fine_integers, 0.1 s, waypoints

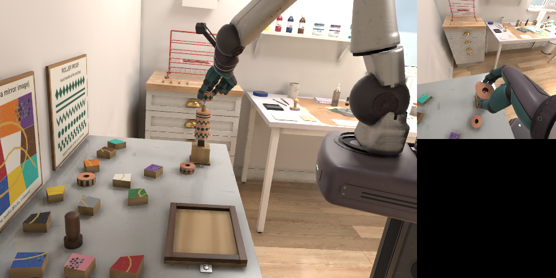R 506 -178 246, 51 -9 -85, -19 -98 -1, 39, tips 15 20 124, 23 74 126, 7 75 125, -10 43 56, -22 41 51. Base. Camera 191 792 453, 27 -91 -33, -94 -32 9
50629,-17848,24619,29680,-2830,8383,3929,1506,2020,12407,2330,7396,12564,653,7501,12536,-997,4315,5571,-2171,4139,5139,0,0,0

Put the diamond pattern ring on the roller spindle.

52134,-22610,23870,29619,-2690,8473,2559,1610,3636,12045,2241,6522,12424,634,6626,12322,-1026,4277,5575,-2102,4076,5190,6,-62,-2
